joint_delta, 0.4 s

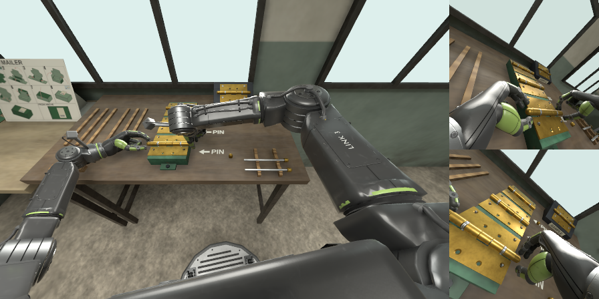R joints 91 8 -98 91 53 -85 97, 522 38 877, 0 0 -100, 98 -18 0, 21, tips 14 28 124, 23 65 126, 6 64 125, -10 41 62, -22 40 56. L joints 33 39 -19 66 117 -66 -1, 554 230 873, -18 -94 -27, -98 19 0, 25, tips 15 -27 124, 24 -67 125, 6 -67 126, -10 -41 63, -22 -40 58. Torso joints 355. Base. Head -10 50. Camera 99 -12 1319, 63 -11 -77, -18 -98 0

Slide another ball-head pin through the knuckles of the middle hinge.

R502505501506501498500501t500500500i500500500m500500500r500500503l500500502 L501501501499501498501499t500500500i500500500m500500500r500501502l500500501 B500500500
